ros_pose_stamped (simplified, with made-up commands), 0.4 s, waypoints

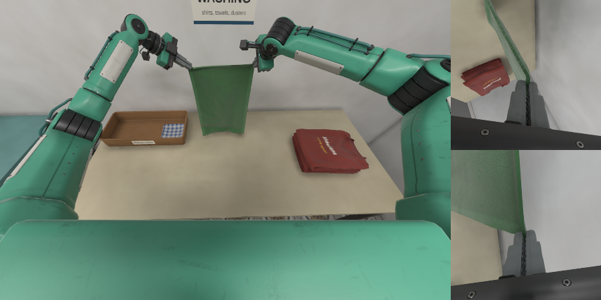R 809 -130 1285, 70 14 -70, 68 14 72, 2. L 802 162 1281, 29 -68 -67, 83 -18 53, 2. Base. Head 0 55. Camera 130 1 1606, 57 0 -82, 0 -100 0
right_pose: {position: {x: 0.8086, y: -0.1302, z: 1.2855}, orientation: {x: 0.582, y: 0.714, z: 0.300, w: 0.247}}
right_gripper: {position: 0.0025}
left_pose: {position: {x: 0.8019, y: 0.1618, z: 1.2813}, orientation: {x: 0.765, y: 0.502, z: -0.073, w: 0.397}}
left_gripper: {position: 0.0025}
base: {forward: 0.0000, left: 0.0000, turn_left: 0.000}
head: {pan: 0.001, tilt: 0.958}

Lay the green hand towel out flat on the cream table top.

right_pose: {position: {x: 0.6998, y: -0.1356, z: 1.1767}, orientation: {x: 0.562, y: 0.730, z: 0.306, w: 0.242}}
right_gripper: {position: 0.0004}
left_pose: {position: {x: 0.6916, y: 0.1584, z: 1.1728}, orientation: {x: 0.804, y: 0.439, z: -0.040, w: 0.400}}
left_gripper: {position: 0.0008}
base: {forward: -0.0001, left: 0.0002, turn_left: 0.000}
